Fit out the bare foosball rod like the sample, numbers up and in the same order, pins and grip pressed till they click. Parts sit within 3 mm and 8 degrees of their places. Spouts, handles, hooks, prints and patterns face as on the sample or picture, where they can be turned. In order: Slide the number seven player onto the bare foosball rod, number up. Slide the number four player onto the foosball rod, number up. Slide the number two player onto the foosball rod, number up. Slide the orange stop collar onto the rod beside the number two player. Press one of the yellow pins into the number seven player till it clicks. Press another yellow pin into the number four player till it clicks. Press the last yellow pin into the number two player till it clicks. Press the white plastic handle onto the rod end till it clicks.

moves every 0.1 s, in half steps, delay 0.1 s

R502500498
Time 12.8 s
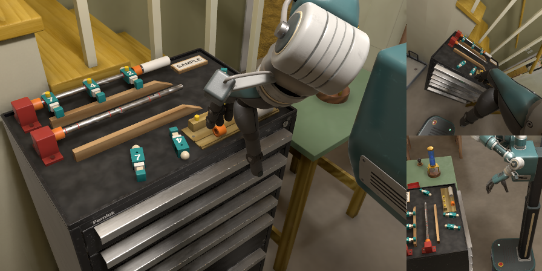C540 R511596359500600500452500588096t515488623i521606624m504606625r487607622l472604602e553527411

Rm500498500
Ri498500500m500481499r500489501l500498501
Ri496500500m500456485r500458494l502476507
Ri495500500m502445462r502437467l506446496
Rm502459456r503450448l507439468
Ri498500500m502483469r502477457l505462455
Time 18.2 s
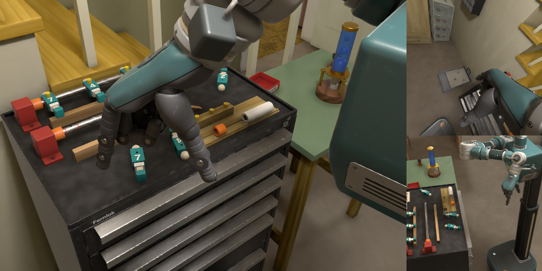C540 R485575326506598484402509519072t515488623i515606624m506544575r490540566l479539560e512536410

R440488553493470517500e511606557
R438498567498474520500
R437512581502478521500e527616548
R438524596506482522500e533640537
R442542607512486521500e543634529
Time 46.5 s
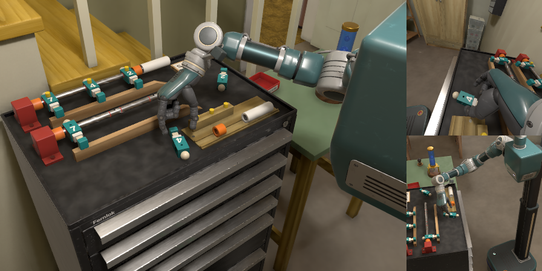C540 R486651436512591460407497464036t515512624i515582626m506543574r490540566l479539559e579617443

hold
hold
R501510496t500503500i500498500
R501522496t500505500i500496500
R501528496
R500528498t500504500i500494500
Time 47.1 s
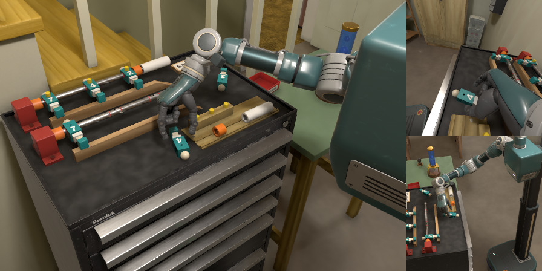C540 R486656436512591461407497464031t515515624i515579626m506543574r490540566l479539559e579619441

R500526498t500504500i500494500
R501522496t500504500i500493499
R501512496t500504500i500493499
Rt500504500i500493500
Rt500504500
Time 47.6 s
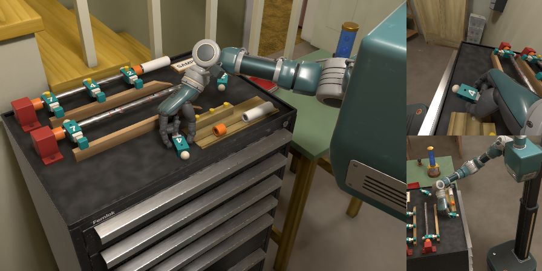C540 R486662436512591461407497464022t515520624i515571625m506543574r490540566l479539559e579620440

Rt499504500i500495500
Rt499505500i500494500
Rt500502500i500498500
Rt501506499i501493498r500500499
Rt501512497i502488496m500500497r500500497l500500497
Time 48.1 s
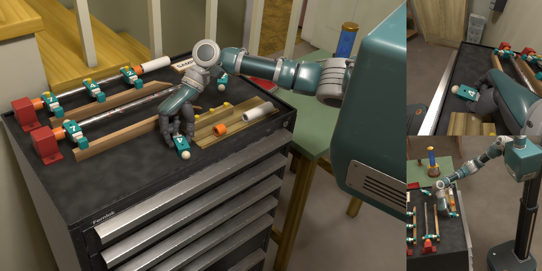C540 R486662436512591461407497464016t515524625i515566626m506543574r490540566l479539559e579620440

Rt502516495i503484494
Ri502485495m500500497r500500497
R500496498t501517495i502484495m500500497r500500497l501501498
R500484498t501517496m500500497r500500497l501501498
R500468498502502500500m500500497r500500497l501501498
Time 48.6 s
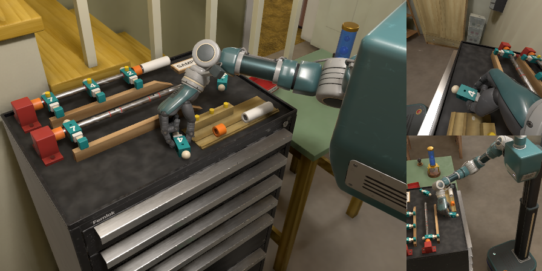C540 R486662436512591461407497464014t515525624i515564625m506544570r490540562l479540556e579620440

R500448500502506498500m500500497r500500497l500500498
R503436505505512497500
R504442511509520496500m500500497r500501497l500500498
R505458515512528492500
R507474518512534492500
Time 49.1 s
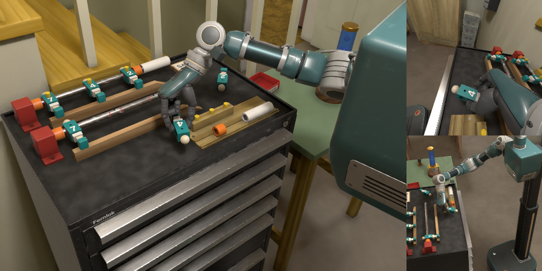C540 R486649438511592463404500473014t515525624i515564625m507544566r491541558l479540553e582617444

R506486520511534494500m500501498r499501499l500501499
R506492520511534494500
R506496520511534494500
R504498519511534494500r500502499
R506498520511534494500
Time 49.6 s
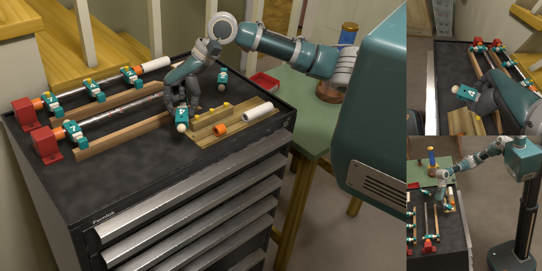C540 R488645445506596471401508509014t515525624i515564625m507545563r490542556l478542551e589615445

R507498518511534496500
R507498518511536496500
R506498520511536496500
R504498519511534496500
R505498517511534498500
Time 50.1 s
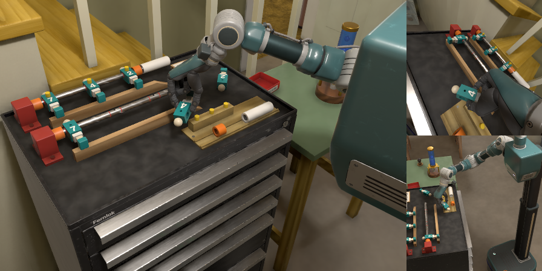C540 R489645451502598479408510539014t515525624i515564625m507545563r490543556l478542551e591616445

R507498518510536500500
R507498518508536500500
R506500520508536500500
R506500520508536500500
R507498518508534500500
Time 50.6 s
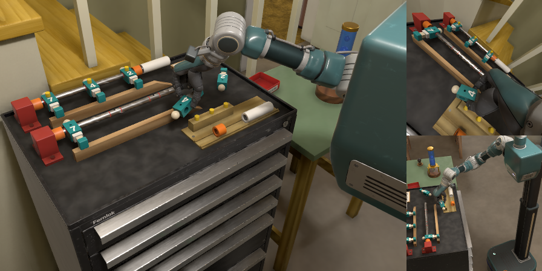C540 R491645458497599488429506570014t515525624i515564625m507545563r490543556l478542551e590619442

R505498517508534502500
R504498519508536502500e489506494
R506498520508536502500
R506498520507536504500
R507500518507536504500
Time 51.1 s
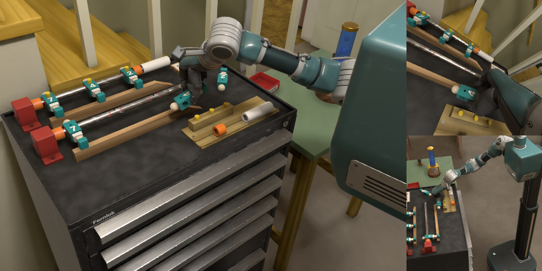C540 R492645464492600497456500590014t515525624i515564625m507545563r490543556l478542551e587621439

R507500518507536504500
R506498520507536505500
R506498520505536505500
R507498518505536505500
R505498517505536507500
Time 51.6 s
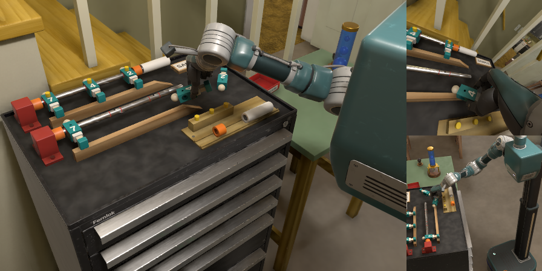C540 R493645471488599505489493599014t515525624i515564625m507545563r490543556l478542551e581624435

R504498519505534507500
R506500520505534507500e481502494
R506500520504536509500e481502494
R507500518504536509500
R507498518504534509500
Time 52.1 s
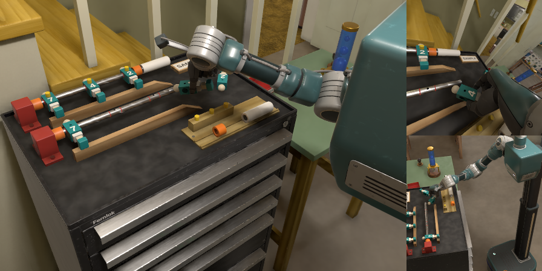C540 R494645476484598513520490598014t515525624i515564625m507545563r490543556l478542551e577625433

R507498518504534511500
R506498520504536511500
R504498519504536513500
R504500519504534513500
R507502518502534513500
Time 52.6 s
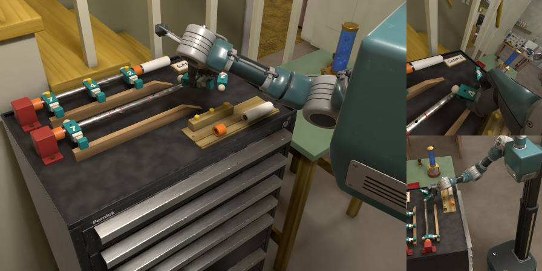C540 R496645483480595522552491585014t515525624i515564625m507545563r490543556l478542551e570626430

R507504518502534513500
R503508517501532515500
R498518512502528513500e479496494
R497528505502524511500e481498492
R494532499501514506500e486502489
